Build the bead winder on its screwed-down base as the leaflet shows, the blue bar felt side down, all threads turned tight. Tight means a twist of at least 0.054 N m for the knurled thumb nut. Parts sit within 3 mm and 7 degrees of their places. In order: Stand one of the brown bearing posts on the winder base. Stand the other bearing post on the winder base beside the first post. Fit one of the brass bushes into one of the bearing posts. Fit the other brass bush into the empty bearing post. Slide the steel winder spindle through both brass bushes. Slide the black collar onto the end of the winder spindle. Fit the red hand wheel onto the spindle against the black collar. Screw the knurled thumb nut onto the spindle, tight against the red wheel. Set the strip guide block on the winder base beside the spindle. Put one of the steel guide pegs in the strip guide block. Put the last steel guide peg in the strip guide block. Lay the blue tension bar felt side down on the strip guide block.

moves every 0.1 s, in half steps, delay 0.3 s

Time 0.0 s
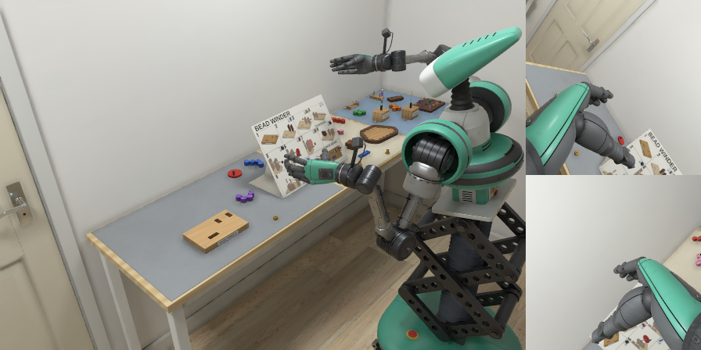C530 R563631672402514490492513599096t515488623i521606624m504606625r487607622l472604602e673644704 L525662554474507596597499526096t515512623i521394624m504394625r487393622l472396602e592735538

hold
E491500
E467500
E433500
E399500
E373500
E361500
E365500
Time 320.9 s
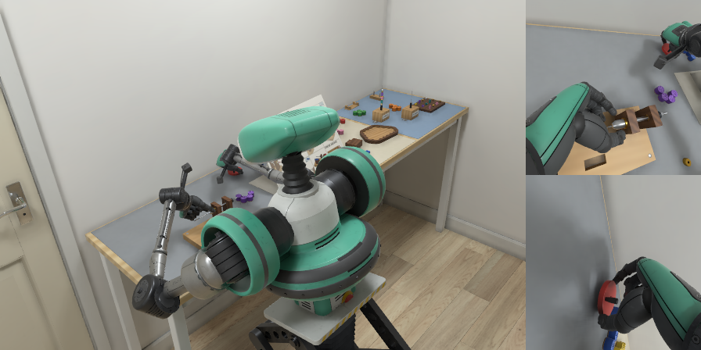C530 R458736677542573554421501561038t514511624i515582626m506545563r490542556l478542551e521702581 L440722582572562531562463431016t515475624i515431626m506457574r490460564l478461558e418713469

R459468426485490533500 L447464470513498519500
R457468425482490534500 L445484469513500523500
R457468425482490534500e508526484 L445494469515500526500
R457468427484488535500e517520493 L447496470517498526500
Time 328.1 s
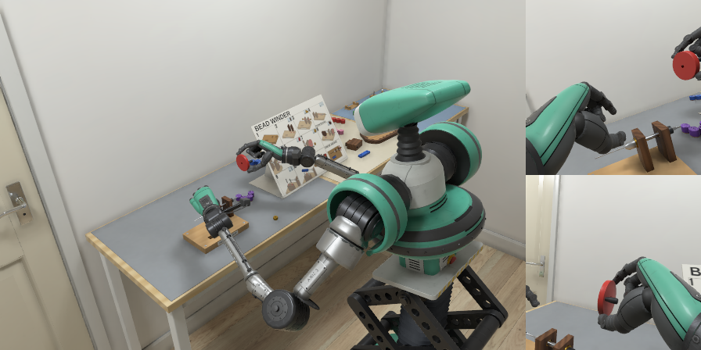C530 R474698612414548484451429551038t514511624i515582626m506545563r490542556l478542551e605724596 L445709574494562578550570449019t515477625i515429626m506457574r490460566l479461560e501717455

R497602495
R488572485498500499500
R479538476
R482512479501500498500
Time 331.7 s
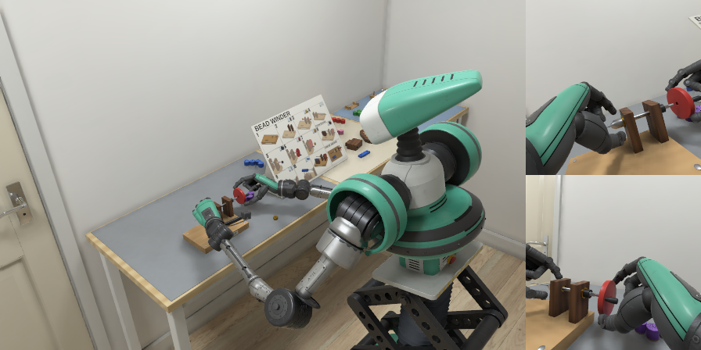C530 R469727606415550484450431552038t514511624i515582626m506545563r490542556l478542551e604730585 L444723581494561579549571449019t515477625i515429626m506457574r490460566l479461560e503721461

hold
L497500499
Lt500496500i500504500
Lt500494500i500506500
Li500506500
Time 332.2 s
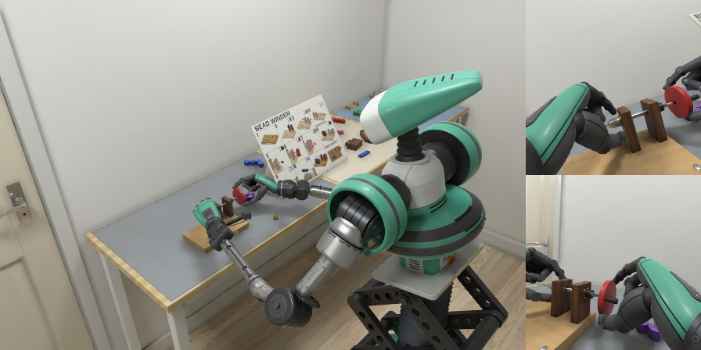C530 R468727605415549484450431552038t514511624i515582626m506545563r490542556l478542551e604730585 L444724582494561579549571449019t515477625i515429626m506457574r490460566l479461560e503722461

Lt500495500i500507500
Lt500495500i500507500
Li500507500
Lt500495500i501507500
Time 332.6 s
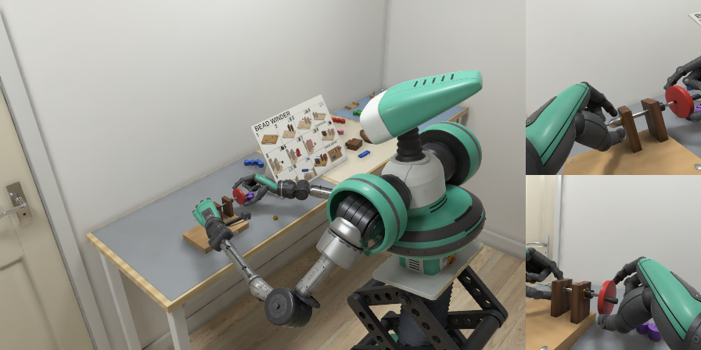C530 R468727605415549484450431552038t514511624i515582626m506545563r490542556l478542551e604730585 L444724581494561579549571449011t515472625i515435626m506457574r490460566l479461560e503722461

Lt500495500i500502499
Lt500497499i501506498
Lt501492497i502512496m500500498r500500498l500500498
Lt502487495i503517494m501500497r500500497
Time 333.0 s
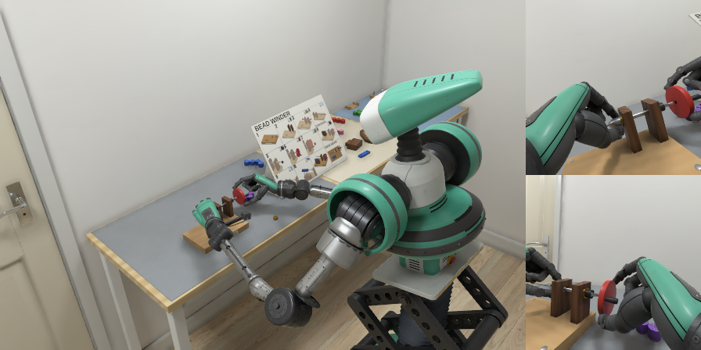C530 R468727605415549484450431552038t514511624i515582626m506545563r490542556l478542551e604730585 L444724581494561579549571449004t515468625i515440627m506457574r490460566l479461560e503722461

Lt502486495i503517494l501500497
Lm500500497r500500497
Lm500500497r500500497l501500497
Lm500500497r500500497
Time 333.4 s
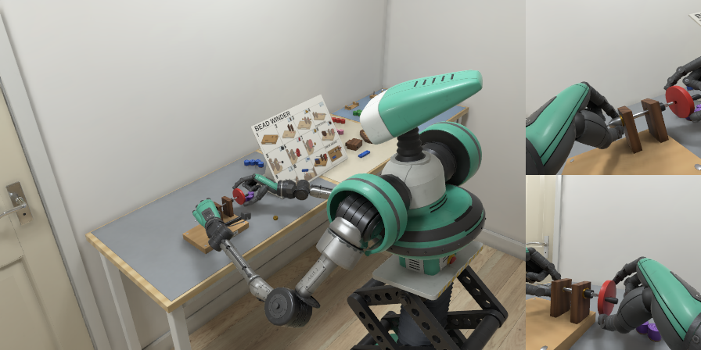C530 R468727605415549484450431552038t514511624i515582626m506545563r490542556l478542551e604730585 L444724581494561579549571449003t515467624i516442626m506456572r490460564l479461558e503722461

Lt501486496m500500497r500500497l500500498
Lm500500497r500500497l500500498
R500498500
R497498497497498497500 Lm500500497r500499498l500499498
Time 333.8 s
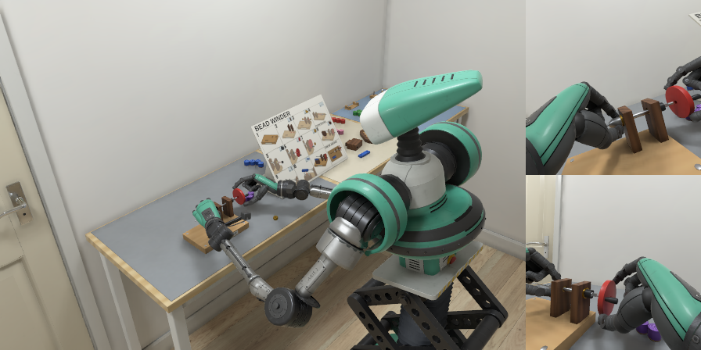C530 R468727605415549484450431552038t514511624i515582626m506545563r490542556l478542551e604730585 L444724581494561579549571449003t515467624i516442626m507456569r490460561l479461555e503722461

R493498494494498496500
R493498494
R496498495 Lm500499498r499499499l500499499
R498498496500498500500
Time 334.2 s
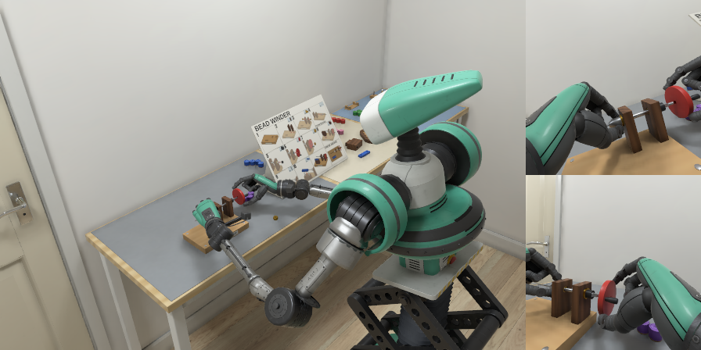C530 R468726605415550482449432552038t514511624i515582626m506545563r490542556l478542551e604730586 L444724581494561579549571449003t515467624i516442626m507456565r491460558l479460553e503722461

R498498496
R498498496 Lr500499499l500499499
R496500495
R496500495
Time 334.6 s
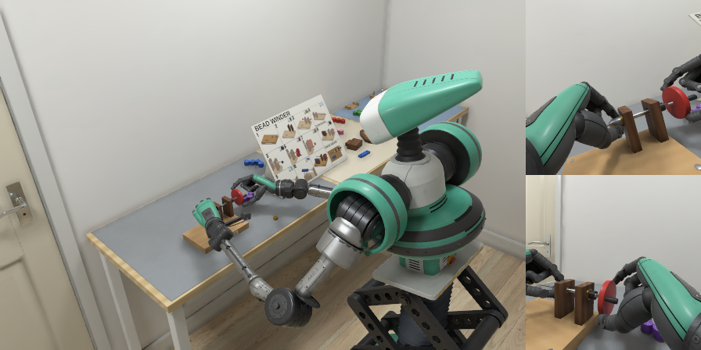C530 R467726604416551481448433553038t514511624i515582626m506545563r490542556l478542551e603729586 L444724581494561579549571449003t515467624i516442626m507455563r490459557l478459552e503722461

R493500494
hold
R499498498
hold
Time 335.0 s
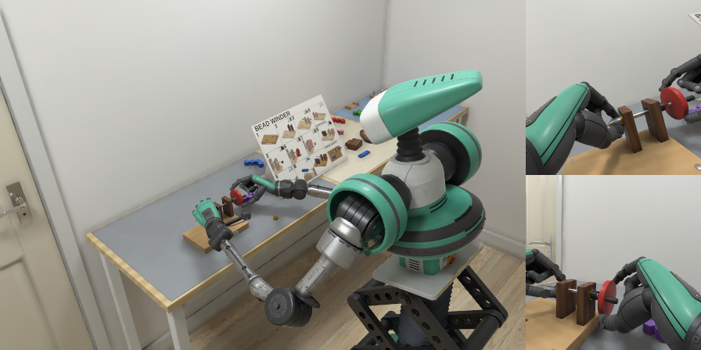C530 R466726603416551481448433553038t514511624i515582626m506545563r490542556l478542551e602729586 L444724581494561579549571449003t515467624i516442626m507455563r490458556l478458551e503722461

hold
R500500500497500499500
R499498498495500498500
R497498499494500496500
R499498498496500495500
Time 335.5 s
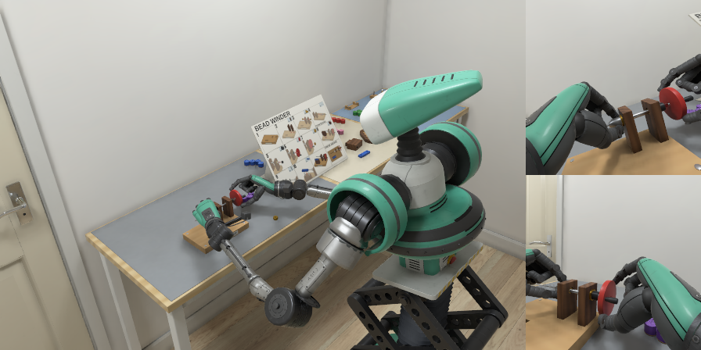C530 R466726603416551481448433553038t514511624i515582626m506545563r490542556l478542551e602729585 L444724581494561579549571449003t515467624i516442626m507455563r490458556l478458551e503722461

R499498498
R498498496499500498500
R497498499493500494500
R496498502490500491500
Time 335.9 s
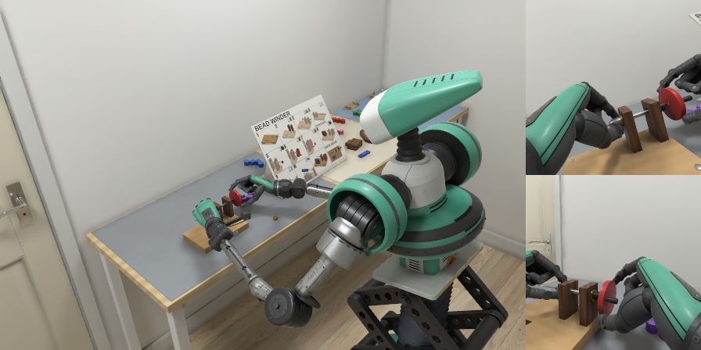C530 R465726602417552479446436555038t514511624i515582626m506545563r490542556l478542551e601729585 L444724581494561579549571449003t515467624i516442626m507455563r490458556l478458551e503722461

R498498501497500499500
R501498497508500508500
R502502495514500511500
R501502497514500511500
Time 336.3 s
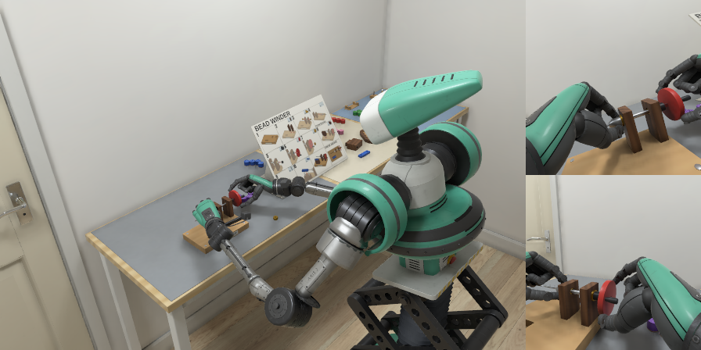C530 R465726602419554477444441558038t514511624i515582626m506545563r490542556l478542551e600728585 L444724581494561579549571449003t515467624i516442626m507455563r490458556l478458551e503722461

R500500500503500503500
R498498501493500494500
R497496499490500493500
R498498496
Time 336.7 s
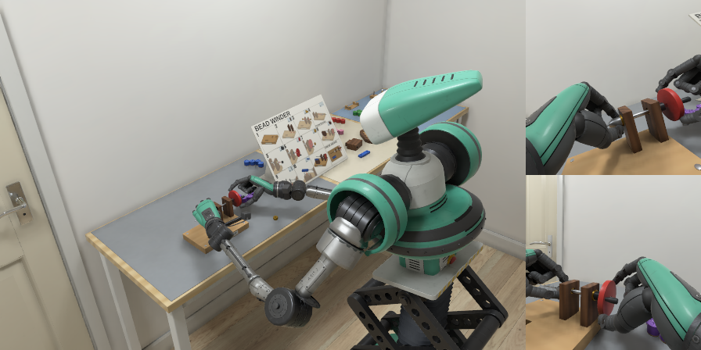C530 R465726602415550481448432552038t514511624i515582626m506545563r490542556l478542551e601729584 L444724581494561579549571449003t515467624i516442626m507455563r490458556l478458551e503722461

hold
hold
Rt503514499r500501500
hold
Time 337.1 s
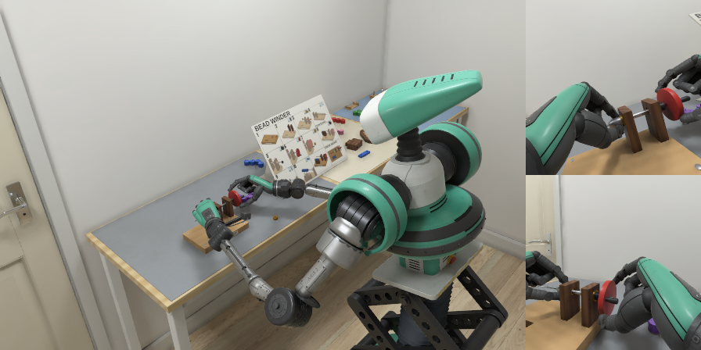C530 R465726602417552479446437556038t514511624i515582626m506545563r490542556l478542551e600729584 L444724581494561579549571449003t515467624i516442626m507455563r490458556l478458551e503722461

hold
R497500497
R493500494
R492498492
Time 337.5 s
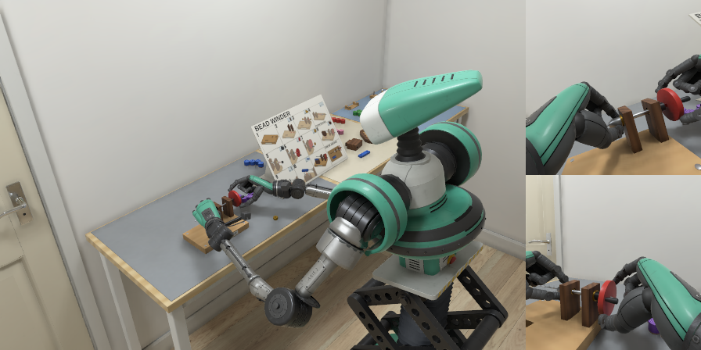C530 R465726602417552479446437556038t514511624i515582626m506545563r490543556l478542551e600729584 L444724581494561579549571449003t515467624i516442626m507455563r490458556l478458551e503722461

R492498492
hold
hold
R498498496
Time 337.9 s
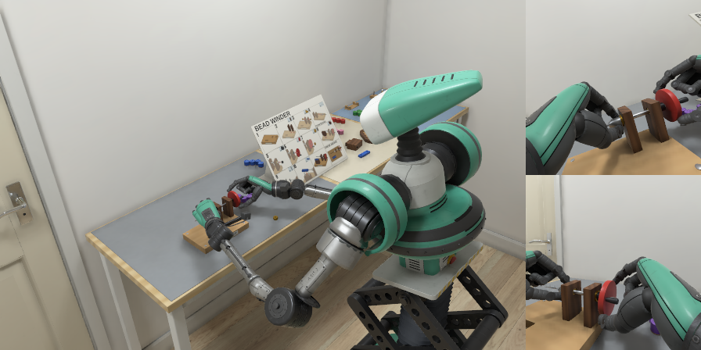C530 R464726601417552479446437555038t514511624i515582625m506545563r490543556l478542551e599729583 L444724581494561579549571449003t515467624i516442626m507455563r490458556l478458551e503722461

hold
Rt503511499i501490499
Rt501504500i500497500
Rt500499500i500501500
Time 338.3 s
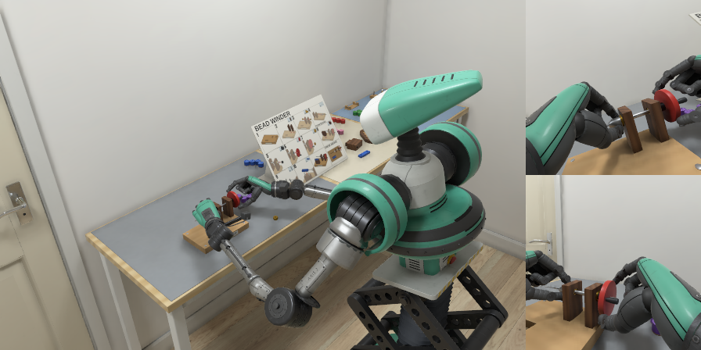C530 R463726600417552479446437555038t514511624i515582625m506545563r490543556l478542551e599729583 L444724581494561579549571449003t515467624i516442626m507455563r490458556l478458551e503722461

Rt500499500i500501500
R499500498t500498500i500502500
Rt500498500i500502500
Rt501494500i500506500m500500502r500499501l500499501
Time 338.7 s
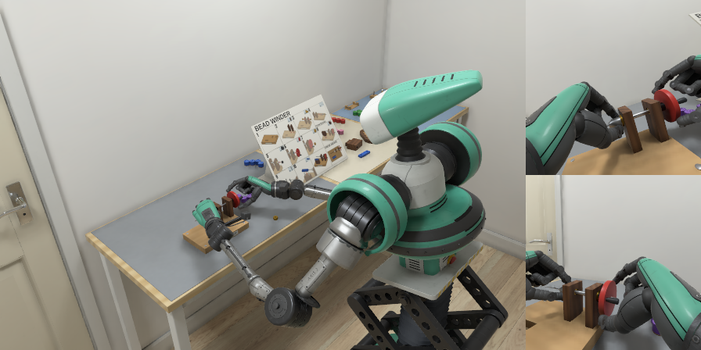C530 R463726600417552479446437555040t513509624i515583625m506545563r490543556l478542551e599729583 L444724581494561579549571449003t515467624i516442626m507455563r490458556l478458551e503722461

Rt501493500i500507500m500499505r500498504
Rt501495500m500500506r500499503l501498505
Rm500500506r500499507l501499504
R503498503m500500506r500499505
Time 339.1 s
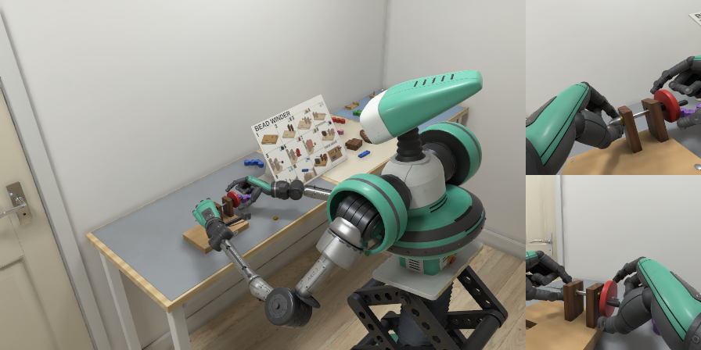C530 R463726600417552479446437555046t514505624i515588626m506545564r490542557l478541551e598729582 L444724581494561579549571449003t515467624i516442626m507455563r490458556l478458551e503722461

R518492516m500499505r500499505l500500502
R533482529502498499500t500503500i500498500r500500503l500499504
R541466530507496495500t500509500i500492500r500500502
R541454519513494490500t500512500i500489500
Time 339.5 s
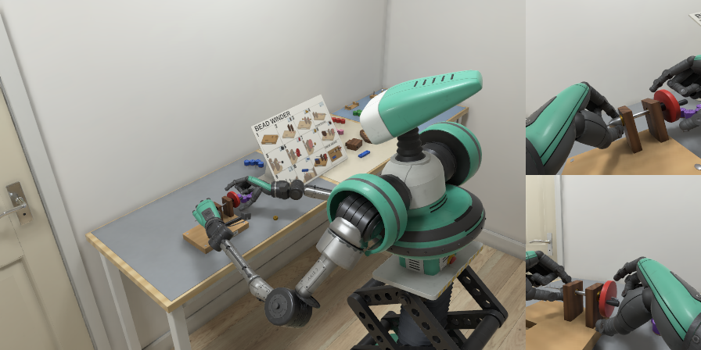C530 R463726600417552479446437555051t515502624i515591625m506544572r490540563l479540556e599729583 L444724581494561579549571449003t515467624i516442626m507455563r490458556l478458551e503722461

R533464501520490485500t500512500i500489500
R527484486526488480500t500511500i500488500
R523496479528486479500t500509500i500495500
R523500479528486479500t500502500i500494500
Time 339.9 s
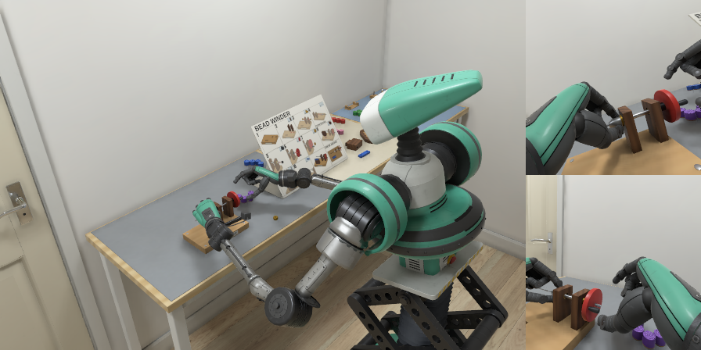C530 R472719606420557480441436550037t515511624i515583625m506543574r490540566l478539559e605727591 L444724582494561579549571449003t515467624i516442626m507455563r490458556l478458551e503722461

R523500479528486479500t500502500
R523500477528486479500t501499500
R523500477527486477500t501506499i501493499m500500499r500500499l501501499
R523502477527486477500t500501500i500498500m500500501r500500501l501500500e503464538
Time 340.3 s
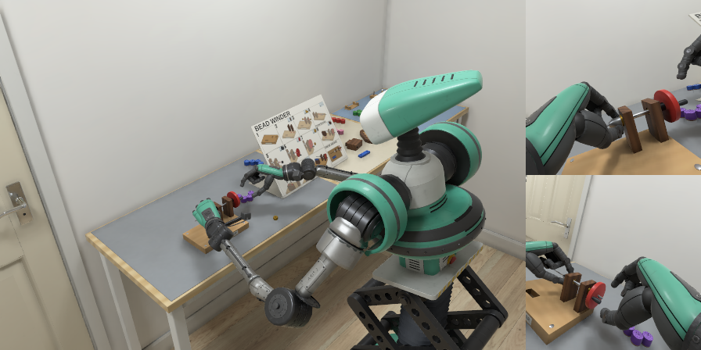C530 R477719602432572486428438531024t514520624i515574626m506543574r490540566l478539559e609723600 L444724581494561579549571449003t515467624i516442626m507455563r490458556l478458551e503722461

R523500477528486479500t500505499i500494499m500500499r500500499
R523502479528486479500t500499500i500502500m500500501r500500501l500500501
R525502478527486477500i500502500
R524502476527486477500
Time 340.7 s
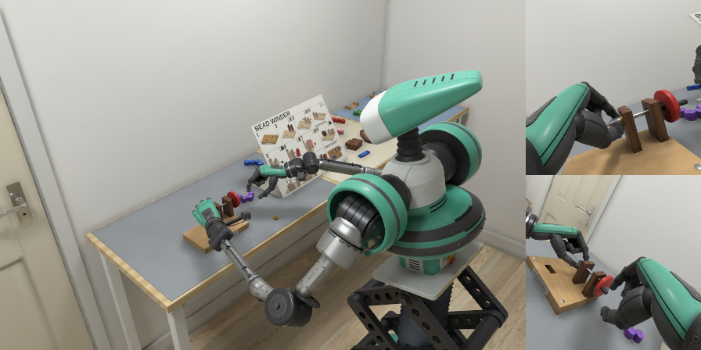C530 R483720598445583495417446512019t515522624i515570625m506543574r490540566l479539559e611716607 L444724581494561579549571449003t515467624i516442626m507455563r490458556l478458551e503722461

R523500477528488479500
R523502477528488479500
R523502477528486479500
R523502479527486477500
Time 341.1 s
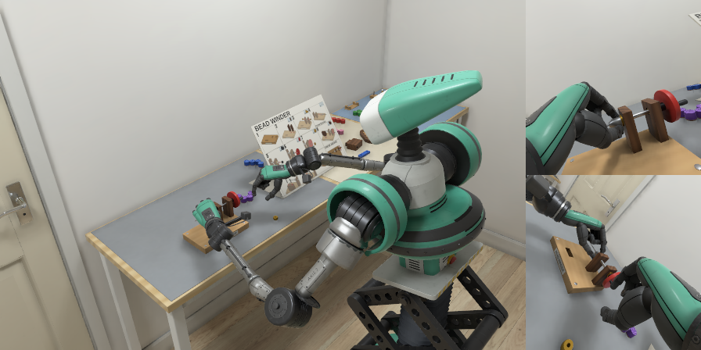C530 R488721594458591508409459494020t515522624i515571625m506543574r490540567l479539560e610710612 L444724581494561579549571449003t515467624i516442626m507455563r490458556l478458551e503722461

R524504476527486477500
R524504476527488477500
R523504477528488479500
R521502478526488480500
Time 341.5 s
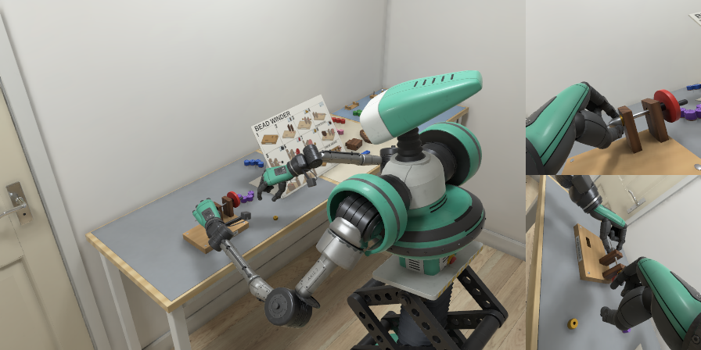C530 R493722591471593523405476479021t515522624i515571625m506543574r490540567l479539560e607705615 L444724581494561579549571449003t515467624i516442626m507455563r490458556l478458551e503722461

R518504481520490485500
R514502487514492487500
hold
hold
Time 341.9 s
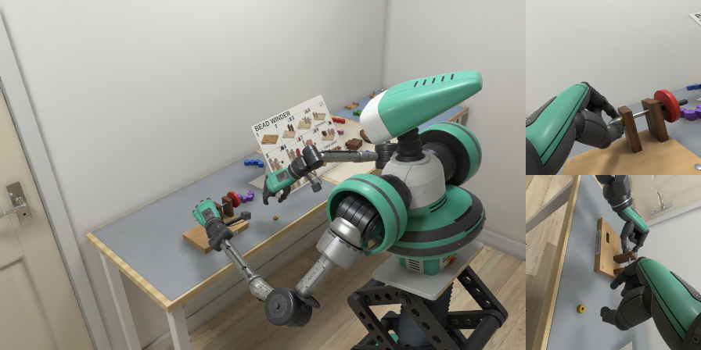C530 R499722587482590539405495468021t515522624i515571625m506543574r490540567l479539560e602700615 L444724581494561579549571449003t515467624i516442626m507455563r490458556l478458551e503722461

hold
hold
R500530509
R498562521502500499500
R499582529
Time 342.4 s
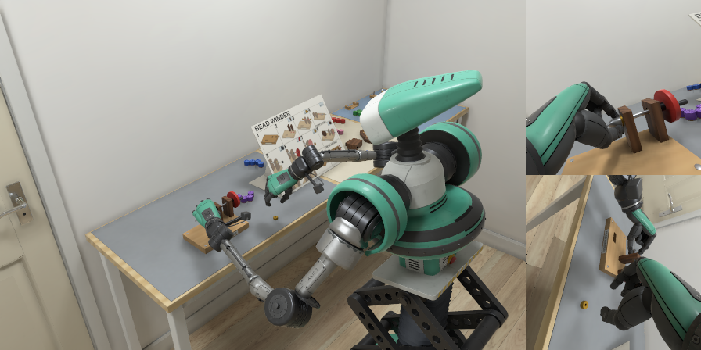C530 R500722586485589542406500465021t515522624i515571625m506543574r490540567l479539560e600699615 L444724581494561579549571449003t515467624i516442626m507455563r490458556l478458551e503722461

R499576527503500501500
R498560521e516514497
R497538512
R498518505
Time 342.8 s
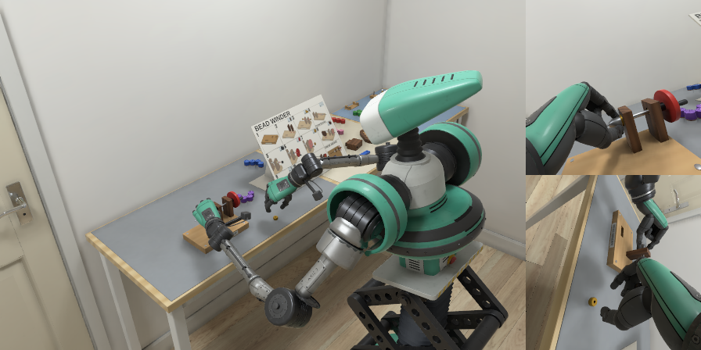C530 R500733589485589543406501465021t515522624i515571625m506543574r490540567l479539560e603702615 L444724581494561579549571449003t515467624i516442626m507455563r490458556l478458551e503722461

hold
hold
Lt502486495i502515494r500499499
Rt501500501
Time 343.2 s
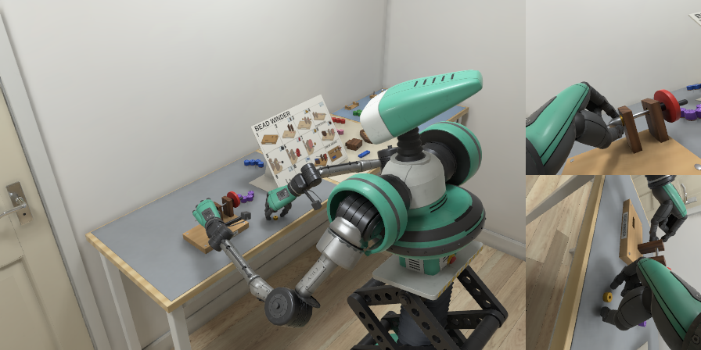C530 R499742592485589544406501465021t515522624i515571625m506543574r490540567l479539560e606705614 L444724581494561579549571449003t515467624i516442626m507455563r490458556l478458551e503722461

R500502500
R500504500t501502501i500498500
Rt501505500i500496500
Rt501506500i500496500
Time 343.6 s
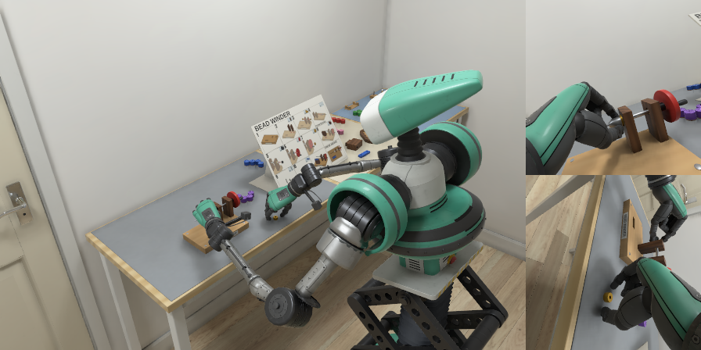C530 R499742592485589544406501465020t515522624i515571625m506543574r490540567l479539560e606705614 L444724581494561579549571449003t515467624i516442626m507455563r490457556l478458551e503722462

R499504503t501507500i500496500
Ri500496500
Rt502507499i500496500
Rt502508499i500495500
Ri500495500
